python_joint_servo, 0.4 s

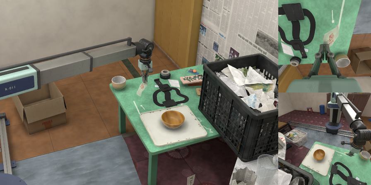R joints -20 83 264 275 0 -83 -68, 980 345 142, 0 0 -100, -100 3 0, 1. Torso joints 398. Camera 270 -1263 1265, 32 76 -57, 93 -38 1
arm.servo_j([-0.354, 1.451, 0.264, 0.275, 0.004, -1.449, -1.187])
arm.gripper.move(0.001)
torso.move(0.398)

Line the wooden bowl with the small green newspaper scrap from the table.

arm.servo_j([-0.243, 1.459, 0.255, 0.266, -0.003, -1.458, -1.357])
arm.gripper.move(0.000)
